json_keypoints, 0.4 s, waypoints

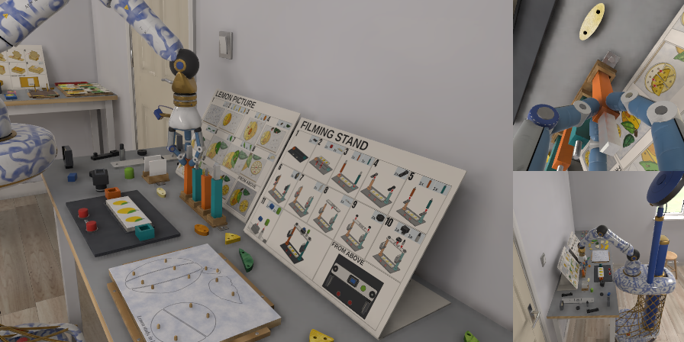R 520 -189 114, 0 -1 -100, 100 1 0, 12, tips 0 -7 145, 16 8 146, -15 8 145. Base. Camera 86 -1207 476, 51 79 -33, 85 -53 4
{"arm": {"points": [519.2, -187.5, 233.7, 503.5, -189.0, 113.7, 535.6, -188.7, 113.8], "thumb": [0.0, -7.4, 144.9], "index": [15.9, 8.4, 145.8], "middle": [-14.9, 7.8, 145.3]}, "base": [0.0, 0.0, 0.000]}

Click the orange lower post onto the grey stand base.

{"arm": {"points": [514.2, -185.3, 255.0, 504.5, -186.7, 134.9, 524.5, -186.5, 135.0], "thumb": [0.0, 7.0, 135.6], "index": [-6.8, -4.3, 131.6], "middle": [7.3, -3.9, 131.3]}, "base": [0.0, 0.2, 0.000]}
